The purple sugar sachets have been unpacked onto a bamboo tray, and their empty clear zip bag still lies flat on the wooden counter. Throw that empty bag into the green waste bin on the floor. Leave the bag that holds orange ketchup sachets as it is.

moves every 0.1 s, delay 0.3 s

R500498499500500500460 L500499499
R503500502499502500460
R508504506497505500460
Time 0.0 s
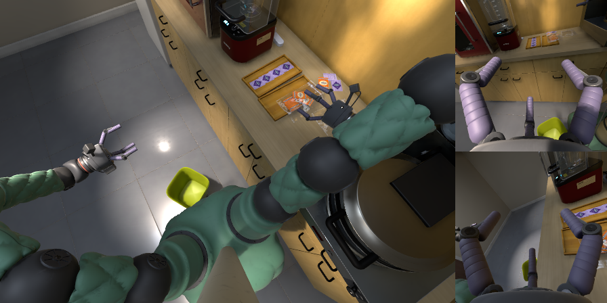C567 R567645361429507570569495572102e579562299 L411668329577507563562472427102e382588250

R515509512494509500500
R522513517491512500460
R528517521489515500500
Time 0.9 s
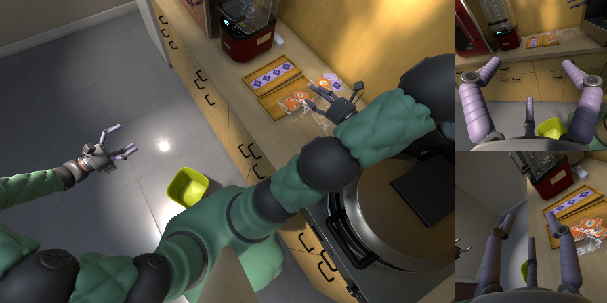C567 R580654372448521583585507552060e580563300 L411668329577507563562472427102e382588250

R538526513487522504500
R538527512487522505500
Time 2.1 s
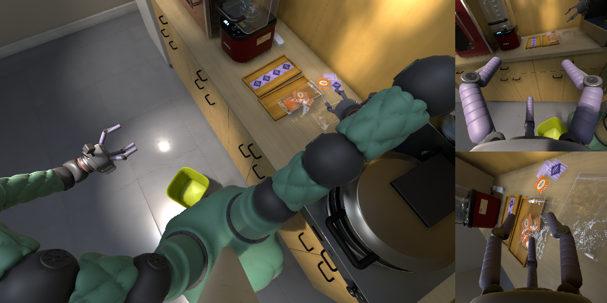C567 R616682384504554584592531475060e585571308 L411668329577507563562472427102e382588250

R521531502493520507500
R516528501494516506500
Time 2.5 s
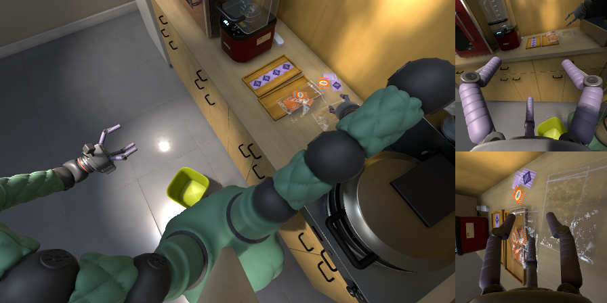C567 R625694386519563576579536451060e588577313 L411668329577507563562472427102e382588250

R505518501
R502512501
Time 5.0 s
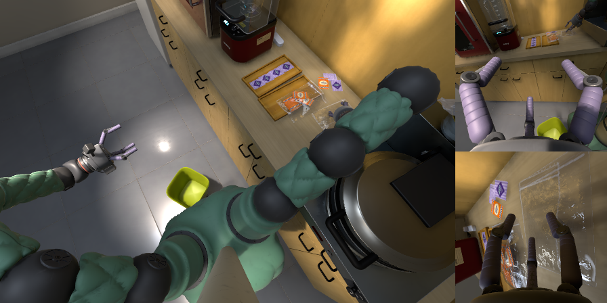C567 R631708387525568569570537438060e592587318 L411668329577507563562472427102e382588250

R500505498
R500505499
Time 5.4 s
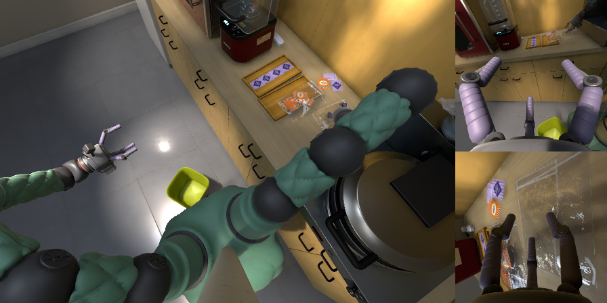C567 R631710387525568569570537438060e592589319 L411668329577507563562472427102e382588250

R500498499
R499498499
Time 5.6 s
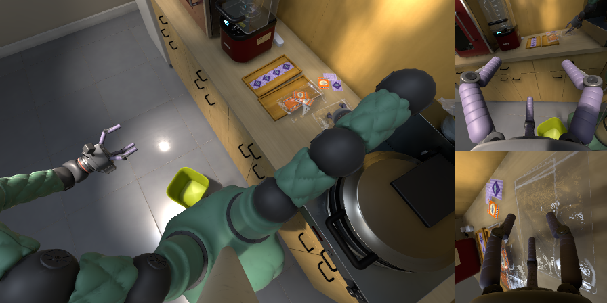C567 R631711387525568569570537438060e593589319 L411668329577507563562472427102e382588250

hold
hold
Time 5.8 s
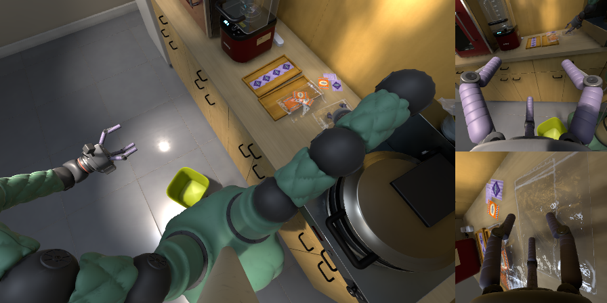C567 R632711388526567569570537438060e593590320 L411668329577507563562472427102e382588250

hold
hold
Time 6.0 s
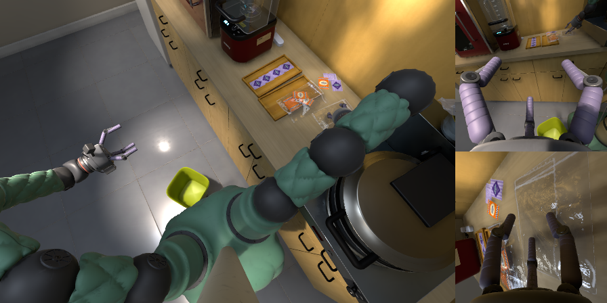C567 R631711387525568569570537438060e593589319 L411668329577507563562472427102e382588250

R499501498500500500484
R499504498500500500490
R499505498500500500490
R499507498500500500490
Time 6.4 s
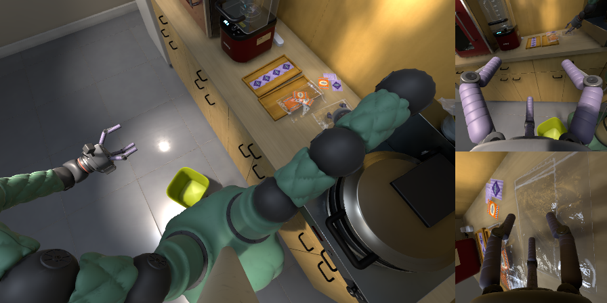C567 R631711387525568569570537438060e593589319 L411668329577507563562472427102e382588250

R500507499500500500490
R499508499500500501490
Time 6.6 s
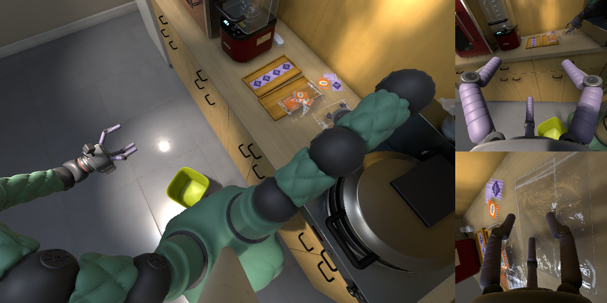C567 R632711388526568569570537438053e593590320 L411668329577507563562472427102e382588250

R499510499500500501490
R499510498500500501490
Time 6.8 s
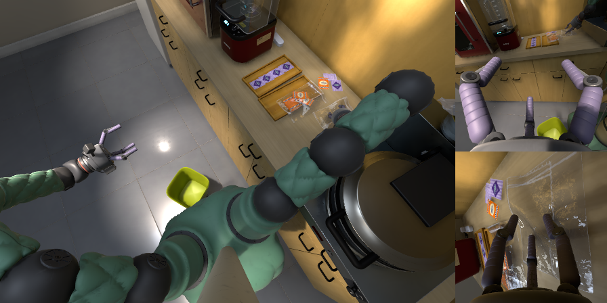C567 R632711388526567569570537438049e593590320 L411668329577507563562472427102e382588250

R499509498499500501490
R499508498499500501490
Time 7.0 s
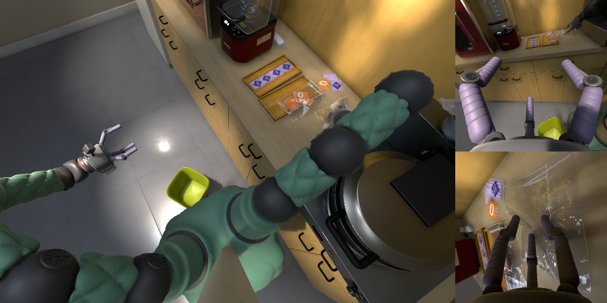C567 R632712388526567570570537439039e593590320 L411668329577507563562472427102e382588250

R498507498499500501490
hold
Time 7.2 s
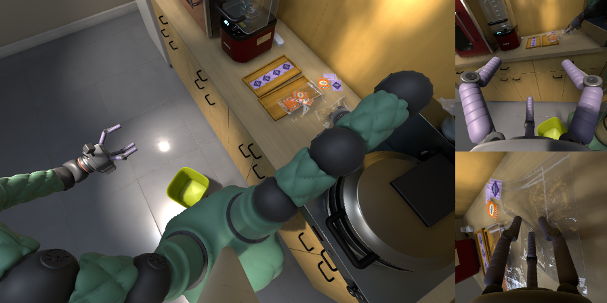C567 R632712388526567570570537439037e594591320 L411668329577507563562472427102e382588250

R499504498499500500490
R499504498499500501490
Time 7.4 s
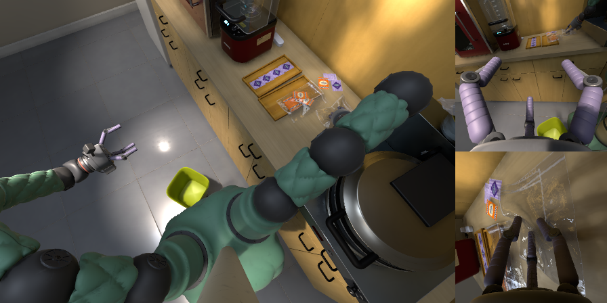C567 R632713388526567570570537439028e594592320 L411668329577507563562472427102e382588250

R499504498499500501490
R499504498499500501490
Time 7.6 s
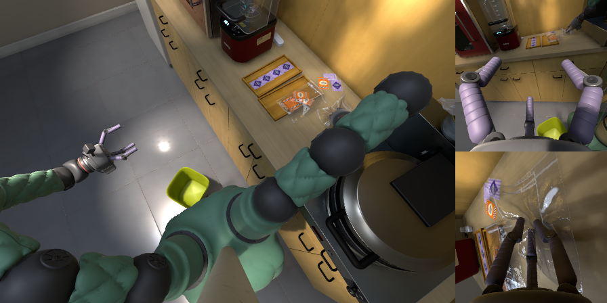C567 R632713388526567570570537439027e594592320 L411668329577507563562472427102e382588250

R499503498499500500490
R499503498499500500490
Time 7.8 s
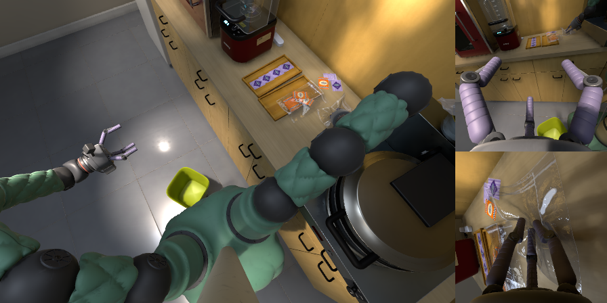C567 R632713388526567570570537439018e594592320 L411668329577507563562472427102e382588250

R499503498499500500490
R499503499499500501492
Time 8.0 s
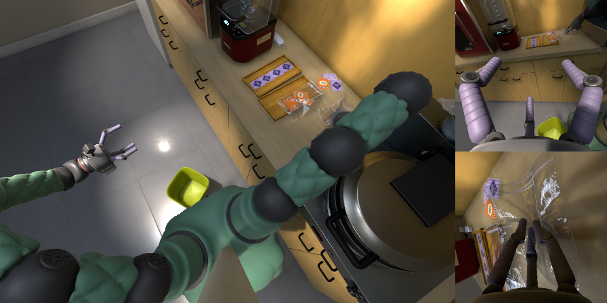C567 R632713388526567570570537439018e594592320 L411668329577507563562472427102e382588250

R499503499499500501494
R499503499499500501494
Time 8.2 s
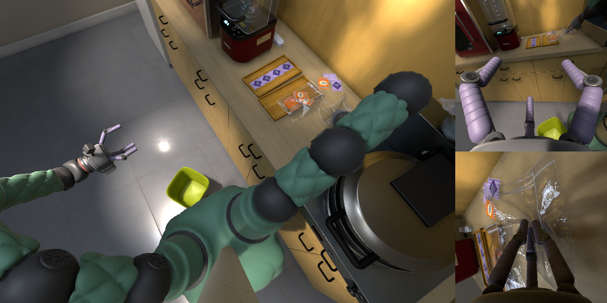C567 R632713388526567570570537439010e594592320 L411668329577507563562472427102e382588250

R499503498499500500494
R499503498
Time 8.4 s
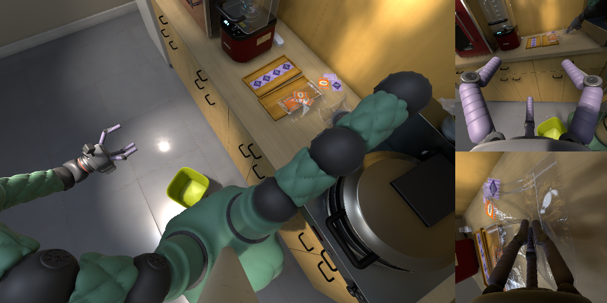C567 R632713388526567570570537439010e594592320 L411668329577507563562472427102e382588250

hold
R499503498500500501500
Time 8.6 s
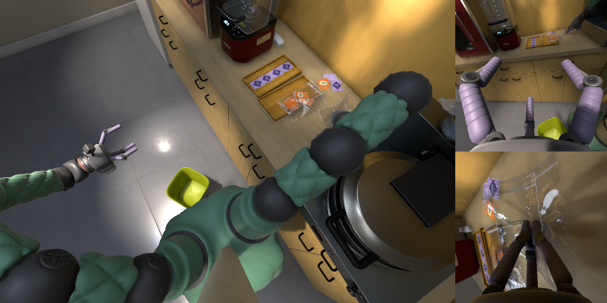C567 R632713388526567569570537439005e594592320 L411668329577507563562472427102e382588250

R499503498500500501490
hold
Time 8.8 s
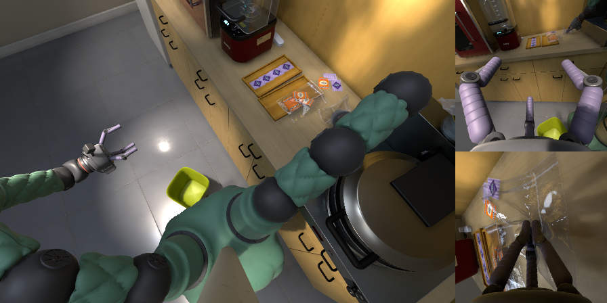C567 R632713388526567569570536438005e594592320 L411668329577507563562472427102e382588250

hold
R499497498
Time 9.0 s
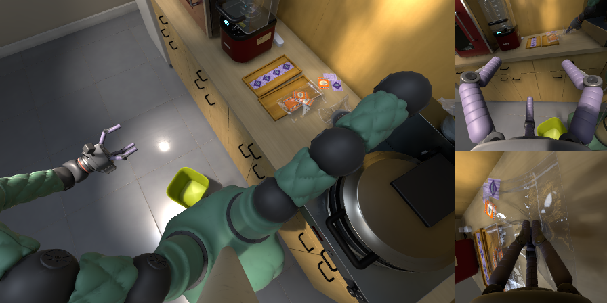C567 R632713388526567570570537439005e594592320 L411668329577507563562472427102e382588250

R499489498
R497475498
R496459497
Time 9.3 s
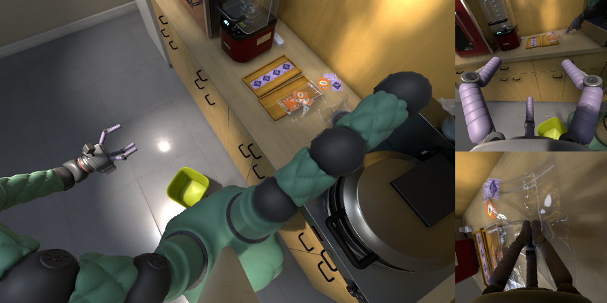C567 R632713388526567570570537439004e594592320 L411668329577507563562472427102e382588250

R491447494
R486441491
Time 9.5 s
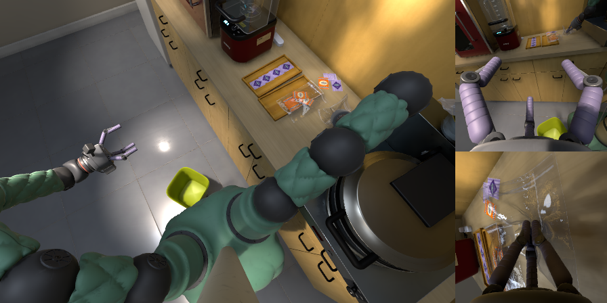C568 R631712387526567569570537438004e593589319 L411668329577507563562472427102e382588250

R481443490
R479450489
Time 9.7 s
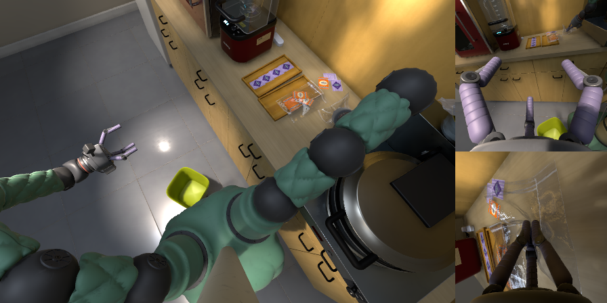C568 R630706387526567569569537438004e590583316 L411668329577507563562472427102e382588250

R480461490
R484472491
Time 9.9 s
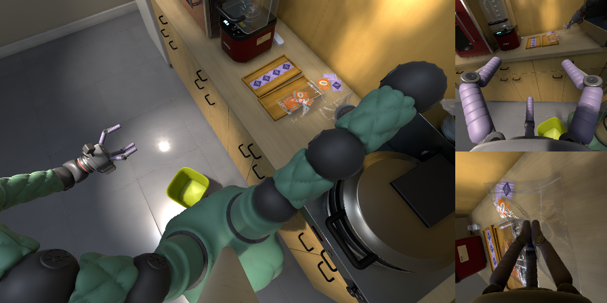C567 R628696385526567569569537438004e585575313 L411668329577507563562472427102e382588250

R490483494
hold
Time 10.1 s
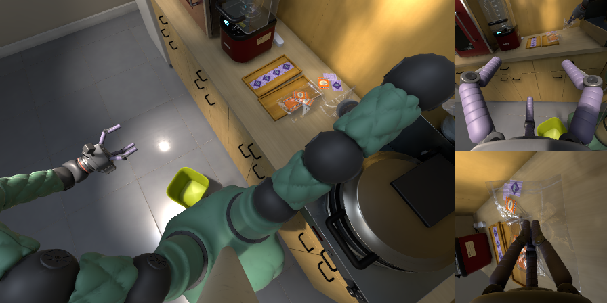C567 R626690384526567569570537438004e583572311 L411668329577507563562472427102e382588250

hold
hold
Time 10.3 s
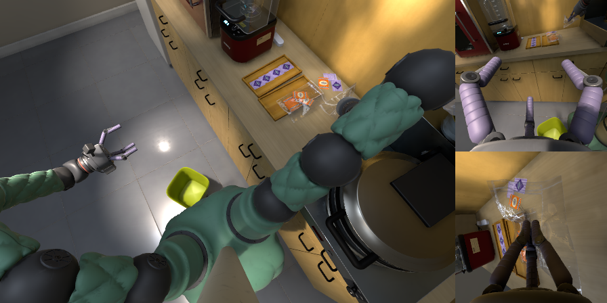C567 R623685383526567569569537438004e580567308 L411668329577507563562472427102e382588250

hold
R490496499500498500500
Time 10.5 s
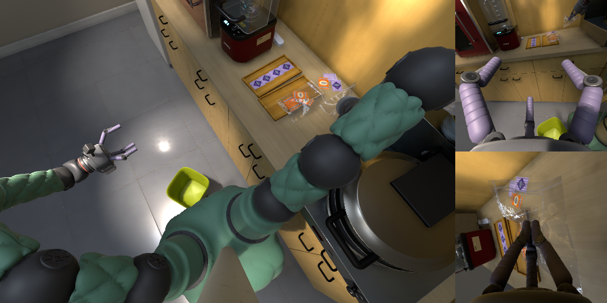C567 R622683382526568569570537438004e579566307 L411668329577507563562472427102e382588250

R478494500500496500500
R462491501500493500500
R450489502500491500500
